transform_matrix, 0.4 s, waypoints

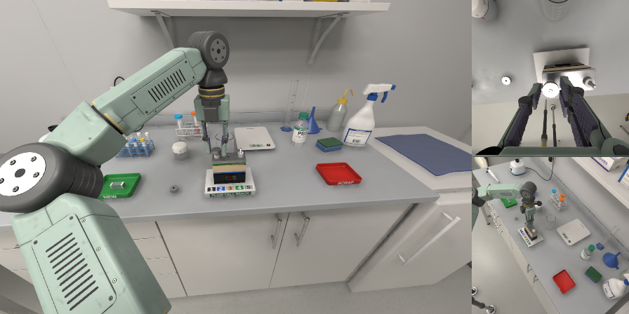R 667 -151 149, 0 0 -100, -40 -92 1, 32. Base. Camera 237 -34 421, 76 -32 -57, -39 -92 0
matrix: 0.918 -0.396 -0.005 0.667 -0.396 -0.918 -0.003 -0.151 -0.003 0.005 -1.000 0.149; gripper: 0.032
base: 0.000 0.000 0.000

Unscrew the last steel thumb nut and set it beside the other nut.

matrix: 0.291 -0.957 -0.002 0.667 -0.957 -0.291 -0.004 -0.151 0.003 0.003 -1.000 0.149
